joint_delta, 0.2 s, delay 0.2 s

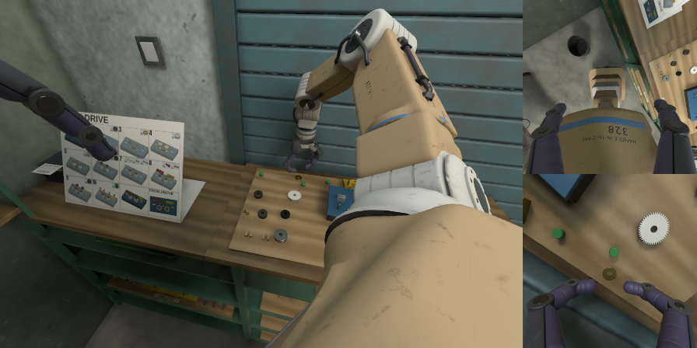R joints -43 123 -10 78 -35 32 48, 304 -642 49, 0 0 -100, 52 86 0, 35, tips 0 -26 130, 0 26 130. L joints 166 -18 -130 64 -2 93 -40, 280 -46 437, 0 0 -100, 0 -100 0, 126, tips 0 75 146, 0 -74 147. Torso joints 514. Base. Head -54 40. Camera 69 -73 542, 44 -62 -65, -81 -58 0

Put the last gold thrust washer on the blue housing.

R488501507492504503502500t500500500i500500500 L499500500499500501500500 B500500500 E500500
